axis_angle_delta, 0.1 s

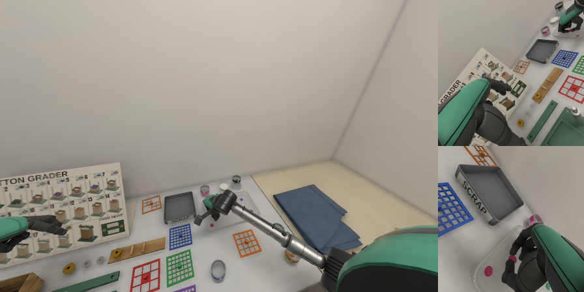R 507 -183 22, 3 -13 -99, 98 21 0, 2, tips 18 34 106, 18 58 107, 6 44 68, -10 41 61, -21 41 55. L 403 269 251, 1 0 -100, -87 49 -1, 96, tips 15 12 123, 24 -105 124, 6 -106 125, -10 -40 66, -22 -39 60. Base. Camera 105 -36 617, 80 -35 -48, -39 -92 2

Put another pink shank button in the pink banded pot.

right position: 0.0 0.0 0.7; rotation: -0.39 0.92 0.07 0.1; gripper: 0.0; thumb: 0.0 0.2 0.0; index: 0.0 -0.2 0.0; middle: 0.0 0.1 0.0; ring: 0.0 0.0 0.0; little: 0.0 0.0 0.0
left position: 0.0 0.0 0.0; thumb: 0.0 0.0 0.0; index: -0.1 0.0 0.0; ring: 0.0 0.0 0.0; little: 0.1 0.0 0.0
base: 0.0 0.0 0.0
